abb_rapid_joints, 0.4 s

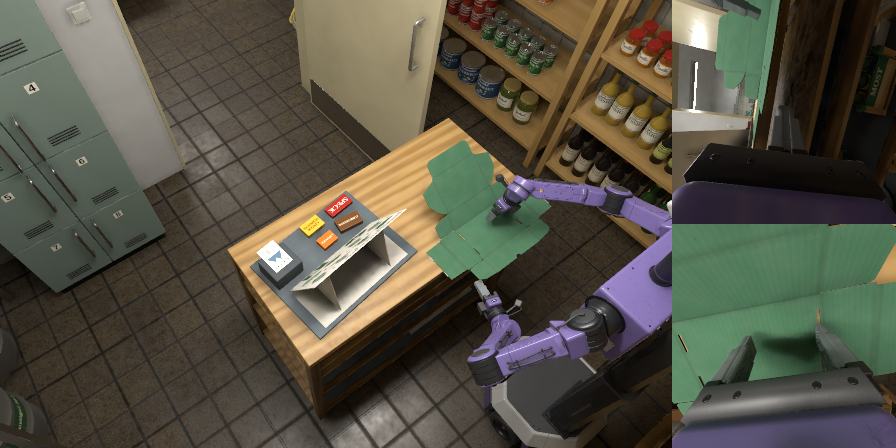R joints 62 14 115 75 13 112 15, 591 -38 898, 20 0 -98, 1 -100 1, 84. L joints 52 69 62 121 -88 69 25, 425 206 834, 93 -33 -18, -19 0 -98, 0. Torso joints 779. Base. Camera 43 1091 2583, 44 -30 -85, -58 -81 -2
T_ROB_R: MoveAbsJ [61.7,13.7,115.2,75.4,12.9,111.9,15.2], vmax, fine, tool0;
T_ROB_R: g_MoveTo 84.0;
T_ROB_L: MoveAbsJ [52.0,68.7,62.3,120.8,-88.4,69.3,25.1], vmax, fine, tool0;
T_ROB_L: g_MoveTo 0.0;
Set_torso [779.0];
Set_base [0.0,0.0,0.0];

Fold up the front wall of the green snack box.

T_ROB_R: MoveAbsJ [58.4,12.6,115.6,72.9,11.6,107.7,15.9], vmax, fine, tool0;
T_ROB_L: MoveAbsJ [47.3,51.7,68.0,120.7,-78.5,79.1,5.9], vmax, fine, tool0;
Set_base [0.1,0.0,0.0];
